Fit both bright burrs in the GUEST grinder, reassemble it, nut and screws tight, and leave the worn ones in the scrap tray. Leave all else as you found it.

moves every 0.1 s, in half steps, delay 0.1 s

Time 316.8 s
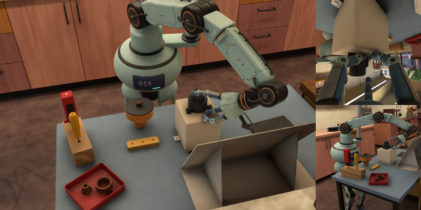C536 R539675481431560541430460441058t500486647i513507646m429541647e533603519

Ri498499500
hold
hold
hold
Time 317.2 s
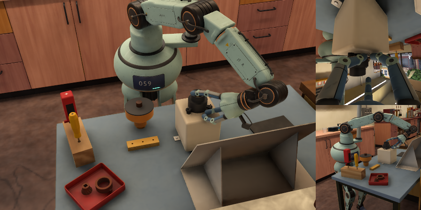C536 R539675481431560541430460441055t500488647i511506647m429541647e533603519

hold
hold
R500502500
R500504500
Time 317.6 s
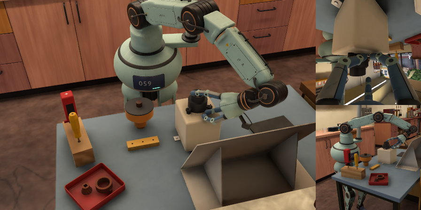C536 R539675481431560541430460441055t500488647i511506647m429541647e533603519

Ri499499500
hold
Ri498498500
hold
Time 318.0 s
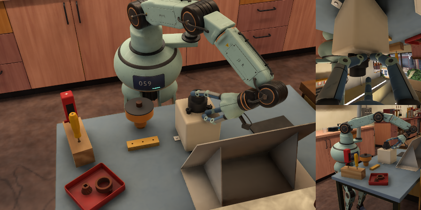C536 R539675481431560541430460441055t500488647i510506647m429541647e533603519

Rt500503500i498498500
Rt500504500i499497500
Ri498497500
Rt500504499i498496499
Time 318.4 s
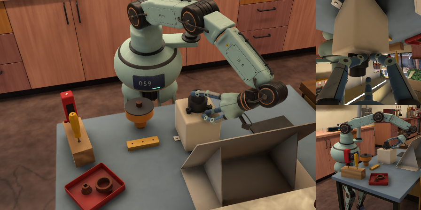C536 R539675481431560541430460441053t500490647i510506648m429541647e533603519

Ri497495498
Rt500503498i498494498
Rt500502498
Rt500500498i499495498
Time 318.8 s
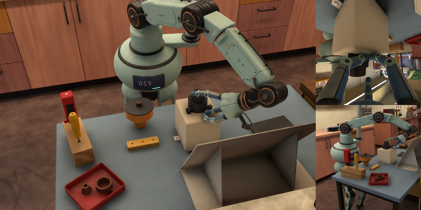C536 R539675481431560541430460441052t500491647i509506648m429541647e533603519

hold
hold
hold
hold
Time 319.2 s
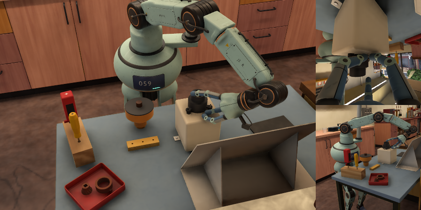C536 R539675481431560541430460441053t500489646i509505647m429541647e533603519

R500498500
hold
R502496501t500502501i499500500
R500494500t500504500i498501499
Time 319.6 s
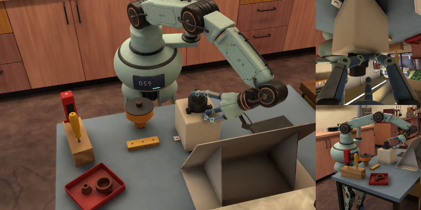C536 R539674481431560541430460441053t500489646i510504647m429541647e533603519

R500490500i497501499
R500490500t500502500
Rt500499501i500499500
Rt500498500i501499500
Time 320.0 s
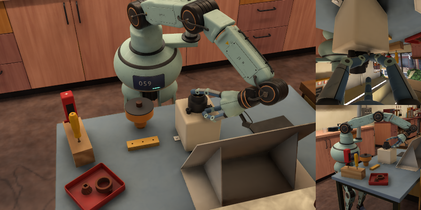C536 R539673481431560541430460441050t500492647i507506646m429541647e533602519

Rt500498500
hold
Rt500497500i502501500
hold
Rt500497500
Rt500496500i502501500
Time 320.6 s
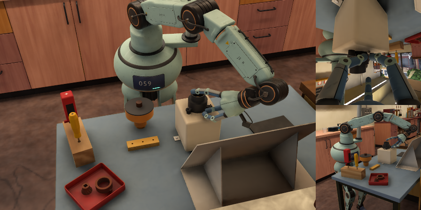C536 R539673481431560541430460441054t500488646i510505646m429541647e533602519

Ri502501500
Ri503502500
hold
hold
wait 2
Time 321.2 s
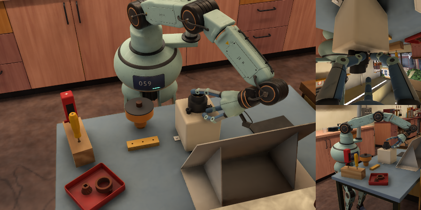C536 R539673481431560541430460441059t500485646i513507646m429541647e533602519

hold
R494502501
R492504501
R494508501
R498510499
R500508500
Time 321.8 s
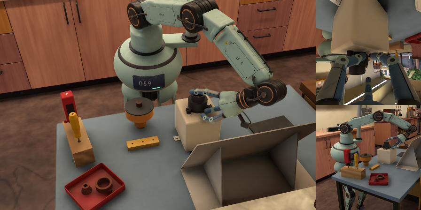C536 R538674481431560541430460441059t500485646i513507646m429541647e533602519

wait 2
Rt500499501
Rt500498501
hold
Rt500498501
Rt500497501
hold
Rt500503500i498499500
Rt500504500
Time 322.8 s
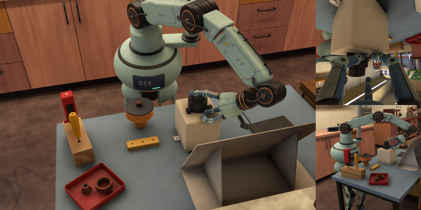C536 R538675481431560541430460441059t500485647i513507646m429541647e533602519

hold
Rt500503500i498499500
Rt500501500
hold
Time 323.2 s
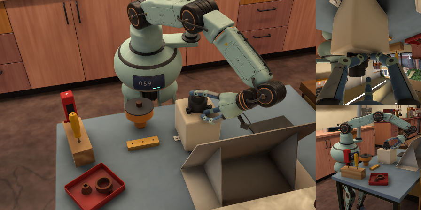C536 R538675481431560541430460441055t500489647i511507647m429541647e533602519

Rt500499500i498498500
Rt500499499
hold
Ri499498499
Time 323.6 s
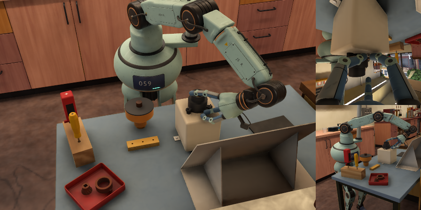C536 R538675481431560541430460441055t500487646i510506647m429541647e533602519

hold
Rt500502501
Rt500504500i500499499
Ri501500500
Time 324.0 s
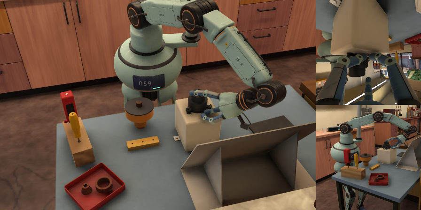C536 R538675481431560541430460441054t500488647i510505646m429541647e533602519

Ri502500500
R500498500i501500500
R500496500t500499500
R500496500
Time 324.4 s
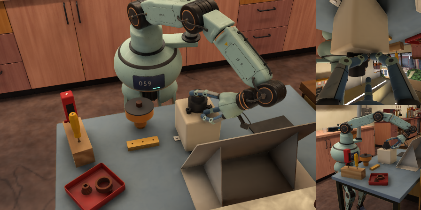C536 R538674481431560541430460441054t500490647i512506647m429541647e533602519

R500496500t500498500i498500500
R500494500
Ri499500500
hold
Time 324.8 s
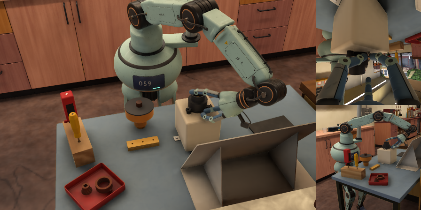C536 R538673481431560541430460441054t500488647i510506647m429541647e533601519

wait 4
R500502500
R500506500
R500508500
R500506500
hold
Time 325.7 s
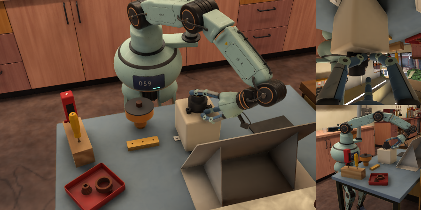C536 R538674481431560541430460441054t500488647i510506647m429541647e533602519

hold
R504500498
R508500499500498497500
R513500499498498496500
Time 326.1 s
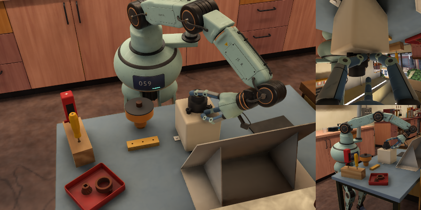C536 R539675481431560541430460441054t500488647i510506647m429541647e533602519

R513500499496498495500
R513500499498498496500
R516500499498496496500
R516500499496496495500
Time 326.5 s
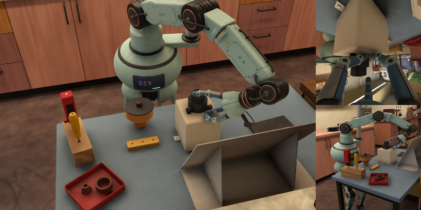C536 R542675481433563539430461440054t500488647i510506647m429541647e534601520

R516500499496498495500
R513500499498498496500
R513500499498498496500
R513500499498498496500i501499500
